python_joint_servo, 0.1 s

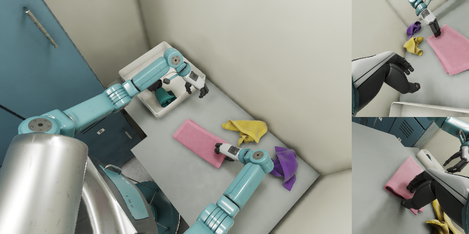R joints 51 4 -14 44 57 -90 -94, 529 -99 819, -2 13 -99, -17 98 13, 32, tips 15 22 125, 21 69 125, 4 68 126. L joints 58 16 -22 58 57 -82 -50, 615 184 927, 0 0 -100, -48 88 0, 38, tips 15 -20 124, 21 -73 125, 4 -73 125. Torso joints 333. Base. Camera 258 -181 1744, 23 37 -90, 76 -64 -7
right.servo_j([0.887, 0.064, -0.252, 0.767, 1.000, -1.568, -1.632])
right.gripper.move(0.032)
right.move_thumb(0.015, 0.022, 0.125)
right.move_index(0.021, 0.069, 0.125)
right.move_middle(0.004, 0.068, 0.126)
left.servo_j([1.016, 0.282, -0.377, 1.016, 0.988, -1.424, -0.878])
left.gripper.move(0.038)
left.move_thumb(0.015, -0.020, 0.124)
left.move_index(0.021, -0.073, 0.125)
left.move_middle(0.004, -0.073, 0.125)
torso.move(0.333)
base.move(0.000, 0.000, 0.000)

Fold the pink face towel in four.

right.servo_j([0.888, 0.062, -0.250, 0.755, 1.003, -1.564, -1.640])
right.gripper.move(0.022)
right.move_thumb(0.015, 0.028, 0.125)
right.move_index(0.021, 0.065, 0.126)
right.move_middle(0.004, 0.062, 0.126)
left.servo_j([1.017, 0.281, -0.377, 1.014, 0.988, -1.424, -0.879])
left.gripper.move(0.039)
left.move_middle(0.004, -0.074, 0.125)
